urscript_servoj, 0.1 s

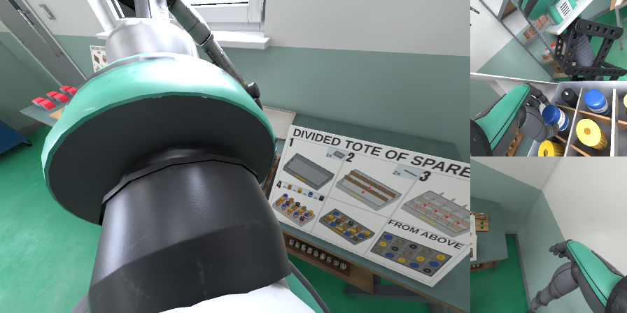R joints 10 124 32 102 117 -79 28, 418 -310 527, 0 0 -100, 100 0 0, 96, tips 15 -12 123, 21 106 124, 4 106 125, -13 107 122, -28 104 102. L joints 3 123 -52 115 -6 57 40, 223 385 96, 0 -17 -99, 0 99 -17, 24, tips 15 -20 124, 16 -73 125, 6 -45 62, -10 -43 56, -22 -42 51. Torso joints 282. Base. Head 71 48. Camera 62 74 532, 15 63 -76, 94 -33 -8
servoj([0.1715, 2.1625, 0.5517, 1.7874, 2.0350, -1.3823, 0.4884]) # right
rq_move(0) # right
set_thumb([0.015, -0.012, 0.123]) # right
set_index([0.021, 0.106, 0.124]) # right
set_middle([0.004, 0.106, 0.125]) # right
set_ring([-0.013, 0.107, 0.122]) # right
set_little([-0.028, 0.104, 0.102]) # right
servoj([0.0553, 2.1527, -0.9106, 2.0026, -0.1128, 0.9925, 0.6918]) # left
rq_move(191) # left
set_thumb([0.015, -0.020, 0.124]) # left
set_index([0.016, -0.073, 0.125]) # left
set_middle([0.006, -0.045, 0.062]) # left
set_ring([-0.010, -0.043, 0.056]) # left
set_little([-0.022, -0.042, 0.051]) # left
set_torso([0.282])
set_base([0.000, 0.000, 0.0000])
set_head([1.2340, 0.8439])

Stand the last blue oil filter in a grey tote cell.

servoj([0.1725, 2.1609, 0.5510, 1.7876, 2.0343, -1.3830, 0.4877]) # right
servoj([0.0137, 2.0830, -0.8944, 1.9696, -0.1438, 0.9541, 0.6887]) # left
rq_move(232) # left
set_thumb([0.016, -0.031, 0.122]) # left
set_index([0.017, -0.062, 0.123]) # left
set_middle([0.006, -0.044, 0.063]) # left
set_little([-0.021, -0.042, 0.051]) # left
